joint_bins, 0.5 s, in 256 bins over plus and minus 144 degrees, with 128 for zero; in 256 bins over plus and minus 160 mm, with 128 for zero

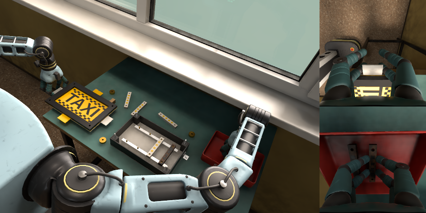R joints 73 54 -72 58 -101 89 92, 553 -459 22, -1 0 -100, 0 100 0, 11, tips 19 -13 130, 19 14 130, -19 12 131, -19 -14 130. L joints 74 78 -85 120 -98 82 43, 395 318 14, 0 0 -100, 100 2 0, 25, tips 19 20 131, 19 -20 131, -19 -21 131, -19 20 131. Torso joints 572. Base. Camera -11 -420 731, 62 32 -72, 55 -83 10

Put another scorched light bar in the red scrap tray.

128 128 128 128 128 128 128 36 128 118 131 128 143 133 128 144 134 128 113 133 128 128 128 128 128 128 128 57 128 128 128 128 128 128 128 128 128 128 128 128 128 128 128 128
